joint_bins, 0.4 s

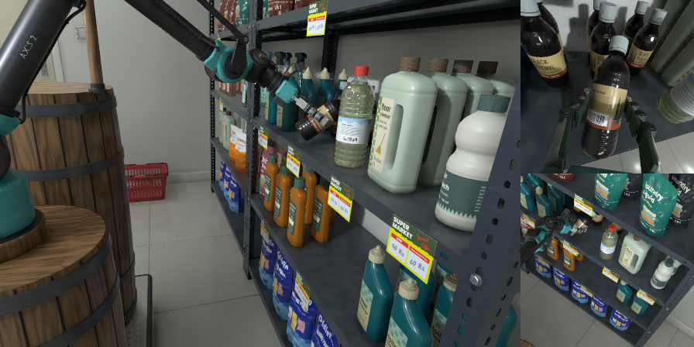R joints -111 33 122 -44 50 -121, 30 796 962, 26 79 -56, 94 -34 -3, 59. Camera 937 311 1130, -89 29 -34, 29 95 4

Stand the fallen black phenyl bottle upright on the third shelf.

125 131 159 69 92 169 107
